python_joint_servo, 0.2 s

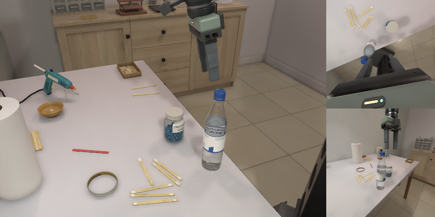R joints 77 21 -2 -102 -28, 147 -477 261, -8 20 -98, -76 -65 -7, 56. Torso joints 762. Camera 749 -249 548, -72 -44 -53, -52 85 0
arm.servo_j([1.352, 0.021, -0.035, -1.784, -0.497])
arm.gripper.move(0.056)
torso.move(0.762)

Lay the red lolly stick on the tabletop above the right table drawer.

arm.servo_j([1.289, 0.016, -0.013, -1.854, -0.185])
